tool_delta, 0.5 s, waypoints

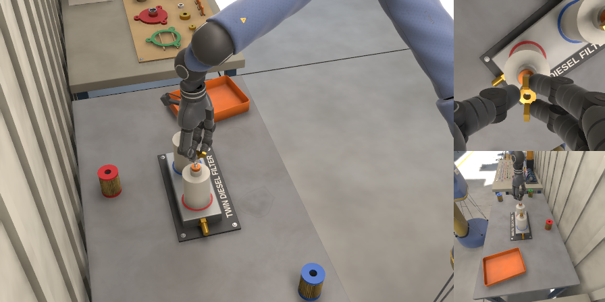R -69 958 985, 1 100 0, 43 0 90, 8, tips 0 -21 176, 15 8 177, -15 10 178. Base. Camera 1164, 1 70 72, 100 -1 0

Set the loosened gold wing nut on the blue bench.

R446548511499500517492t500513495i500494497m500489495 B500500500
